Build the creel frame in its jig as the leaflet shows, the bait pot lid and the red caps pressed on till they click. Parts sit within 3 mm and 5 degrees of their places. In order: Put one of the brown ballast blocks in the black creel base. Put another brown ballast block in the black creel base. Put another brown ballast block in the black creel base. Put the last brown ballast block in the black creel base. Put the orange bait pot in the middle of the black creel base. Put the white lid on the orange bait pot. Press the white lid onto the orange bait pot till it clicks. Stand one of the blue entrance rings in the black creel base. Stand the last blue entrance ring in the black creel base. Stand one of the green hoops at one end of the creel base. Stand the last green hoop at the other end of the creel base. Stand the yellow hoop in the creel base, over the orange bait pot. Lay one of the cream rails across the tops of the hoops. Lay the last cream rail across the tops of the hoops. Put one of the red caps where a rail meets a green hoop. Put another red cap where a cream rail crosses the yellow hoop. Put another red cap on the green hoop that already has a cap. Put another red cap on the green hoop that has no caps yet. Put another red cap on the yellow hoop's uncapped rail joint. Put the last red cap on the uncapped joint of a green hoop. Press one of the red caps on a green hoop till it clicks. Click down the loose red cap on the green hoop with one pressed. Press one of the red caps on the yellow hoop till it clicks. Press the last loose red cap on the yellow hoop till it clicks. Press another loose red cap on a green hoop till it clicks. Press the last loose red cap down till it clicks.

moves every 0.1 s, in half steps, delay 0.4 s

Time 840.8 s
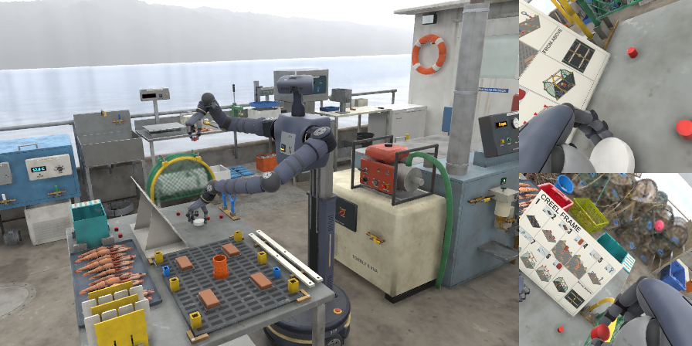C517 R410602749500600500419500441005t515533624i515561625m507545564r490541558l478541552e446596830 L415699697500600500596500473053t515488624i524421625m506421625r490460558l479460553e508635651

L532472402499488498500e546478442
L532472402499490498500e545474447
L530472403502490499500e547478452
L533472404502488499500e548480456
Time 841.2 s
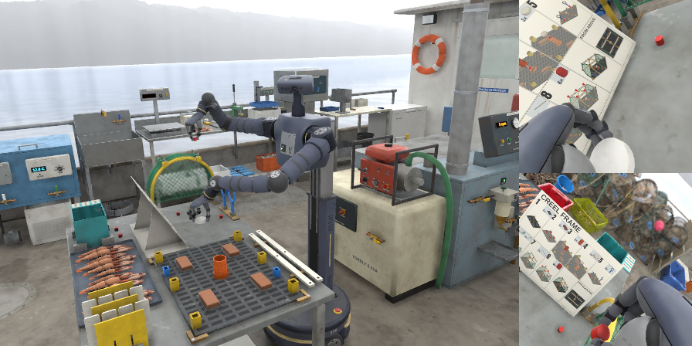C517 R410602749500600500419500441005t515533624i515561625m507545564r490541558l478541552e446596830 L421688678500600500598500481053t515489624i524422625m506421625r490459556l478459551e516631637

L532472402500488500500
L530472403500488500500
L530472403500488500500
L532472402499488498500
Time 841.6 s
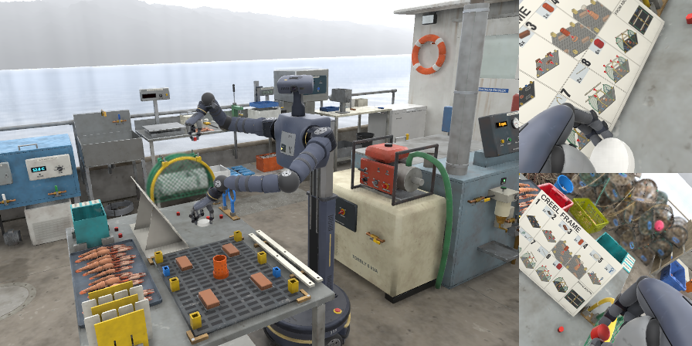C517 R410601749500600500419500441005t515533624i515561625m507545564r490541558l478541552e446596830 L428682657500600500599500489053t515489624i524422625m506421625r490457556l478458551e527626625

L532472402499488498500
L532472402500488500500e538476476
L533472404500488500500
L530472403500488500500
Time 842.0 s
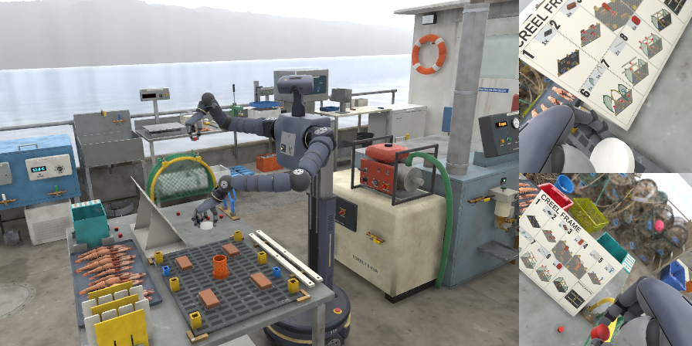C517 R410602749500600500419500442005t515533624i515561625m507545564r490541558l478541552e446596830 L435676635500600500600500498053t515489624i524422625m506421625r490457556l478458551e537623617

L530472403500490500500
L532472402498488501500
L532472402498488501500
L531472405500488500500
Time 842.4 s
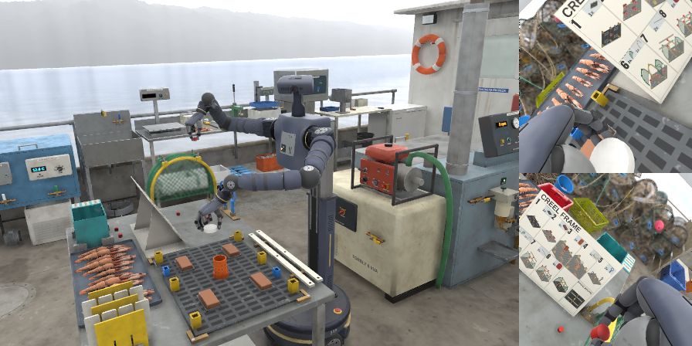C517 R410602749500600500419500442005t515533624i515561625m507545564r490541558l478541552e446597830 L442670614500600500600500508053t515489624i524422625m506421625r490457556l478458551e546618612

L528492414500490500500e505488496
L523520431499492498500e498500501
L513538458499494498500e495510504
L505542484
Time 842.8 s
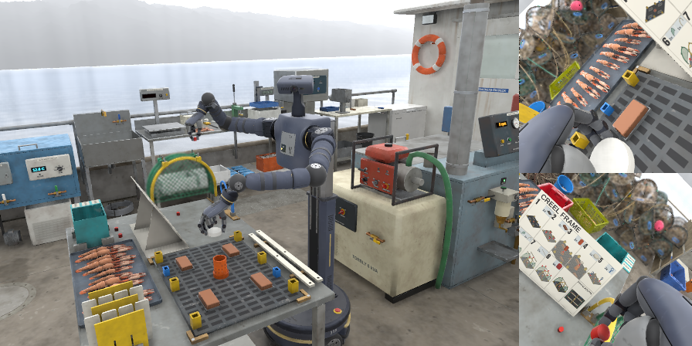C517 R410602749500600500419500441005t515533624i515561625m507545564r490541558l478541552e446596830 L449664593500600500599500516053t515489624i524422625m506421625r490457556l478458551e551615610

L501528497
hold
hold
hold
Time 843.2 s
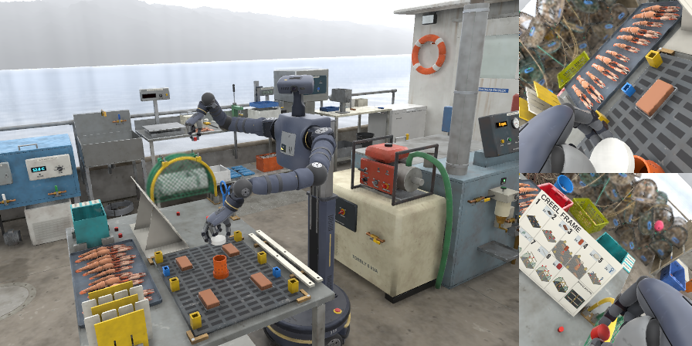C517 R410602749500600500419500442005t515533624i515561625m507545564r490541558l478541552e446596830 L454667578501600500597499522053t515489624i524422625m506421625r490457556l478458551e551615610

hold
L496514499501500496500
L491528499502500489500
L487536500506500485500
